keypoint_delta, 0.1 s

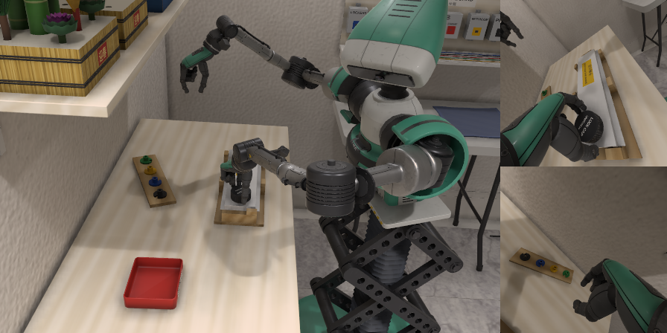R -156 591 1472, -1 100 -1, -99 -1 -16, 17, tips 15 24 124, 15 68 126, 6 43 74, -10 40 66, -21 39 60. L 4 781 1176, -1 100 0, 28 0 -96, 70, tips 15 -4 124, 24 -89 126, 6 -89 126, -10 -40 66, -21 -39 59. Base. Camera 864, 2 51 86, 100 -4 0

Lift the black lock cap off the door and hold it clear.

R500500500t500500500i500500500m500500500r500500500l500500500 L500501499465499496537500503t499500500i500500500m500500500r500500500l501500499 B500500500
